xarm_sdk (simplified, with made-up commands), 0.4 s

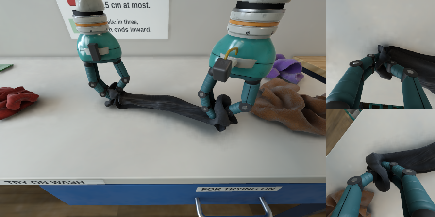R 401 -121 862, -1 0 -100, 62 78 0, 0, tips 0 -6 146, 12 9 146, -12 10 147. L 499 139 849, 0 0 -100, 12 -99 0, 0, tips 0 11 145, 12 -3 147, -12 -4 147. Base. Head 0 40. Camera 193 0 1048, 77 0 -64, 0 -100 0
right.set_servo_cartesian([401.5, -121.0, 862.4, -179.8, -0.2, 141.5])
right.set_gripper_position(0)
right.move_thumb(0.0, -5.7, 145.6)
right.move_index(11.5, 9.0, 146.1)
right.move_middle(-11.5, 9.9, 146.5)
left.set_servo_cartesian([498.5, 139.1, 849.5, 179.9, 0.0, 6.8])
left.set_gripper_position(0)
left.move_thumb(0.0, 11.1, 145.0)
left.move_index(11.5, -3.2, 146.5)
left.move_middle(-11.5, -3.9, 146.6)
base.move(0.0, 0.0, 0.0)
head.move(-0.1, 40.1)

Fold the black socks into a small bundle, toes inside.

right.set_servo_cartesian([408.9, -105.0, 883.0, -179.1, -0.4, 144.8])
right.move_thumb(0.0, 18.5, 131.2)
right.move_index(11.5, -9.1, 137.6)
right.move_middle(-11.5, -8.7, 137.9)
left.set_servo_cartesian([498.7, 139.0, 846.0, 178.1, -0.2, 3.6])
left.move_thumb(0.0, -12.6, 131.8)
left.move_index(11.5, 15.2, 136.5)
left.move_middle(-11.5, 14.3, 136.7)
base.move(0.0, 0.1, 0.0)
